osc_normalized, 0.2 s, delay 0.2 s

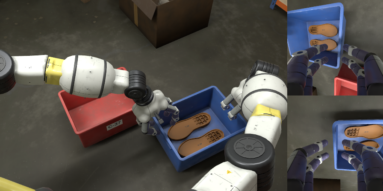R 1054 -633 217, 18 6 -98, -70 70 -8, 53, tips 29 -39 234, 29 39 235, -29 39 235, -29 -39 235. L 848 -302 227, 18 -30 -94, -69 64 -33, 57, tips 29 42 234, 29 -41 235, -29 -41 235, -29 40 235. Camera 184 -454 1340, 57 21 -80, 33 -95 -1

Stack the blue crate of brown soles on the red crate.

[0.003, -0.003, -0.137, 0.000, 0.000, 0.000, 0.61, 0.000, 0.021, 0.000, 0.000, -0.018, 0.000, 0.000, -0.018, 0.000, 0.000, 0.019, 0.000, 0.002, 0.001, -0.136, 0.000, 0.000, 0.000, 0.56, 0.000, -0.016, 0.000, 0.000, 0.019, 0.000, 0.000, 0.019, 0.000, 0.000, -0.018, 0.000]
